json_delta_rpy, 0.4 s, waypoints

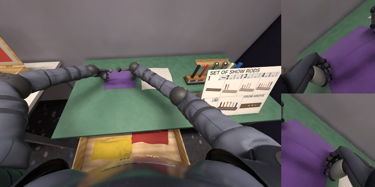R 694 31 815, 3 3 -100, 100 2 3, 5, tips 16 30 123, 21 50 123, 4 51 122, -13 55 121, -27 57 109. L 686 246 814, 3 -3 -100, -100 -2 -3, 2, tips 15 -33 123, 21 -50 123, 5 -50 122, -12 -55 122, -28 -57 109. Base. Head -3 54. Camera 121 -4 1380, 58 -3 -81, -5 -100 0

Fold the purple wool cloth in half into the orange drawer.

{"right": {"position": {"x": 0.0, "y": 0.3, "z": -1.9}, "rotation": {"roll": -0.1, "pitch": 0.1, "yaw": -0.2}, "grip": 0.01, "thumb": {"thumb_x": -0.3, "thumb_y": 5.3, "thumb_z": 1.4}, "index": {"index_x": 0.0, "index_y": 2.0, "index_z": 3.0}, "middle": {"middle_x": 0.0, "middle_y": 0.1, "middle_z": 4.0}, "ring": {"ring_x": 0.0, "ring_y": -5.0, "ring_z": 0.0}, "little": {"little_x": 0.0, "little_y": -5.0, "little_z": 0.0}}, "left": {"position": {"x": 0.1, "y": 0.1, "z": -1.2}, "rotation": {"roll": 0.0, "pitch": 0.2, "yaw": 0.0}, "grip": 0.01, "thumb": {"thumb_x": 0.0, "thumb_y": -3.0, "thumb_z": 1.0}, "index": {"index_x": 0.0, "index_y": -2.0, "index_z": 2.0}, "middle": {"middle_x": -1.0, "middle_y": -1.0, "middle_z": 3.0}, "ring": {"ring_x": 0.0, "ring_y": 6.0, "ring_z": 0.0}, "little": {"little_x": 0.0, "little_y": 6.0, "little_z": 0.0}}, "base": {"forward": -0.1, "left": 0.0, "turn_left": 0.0}}
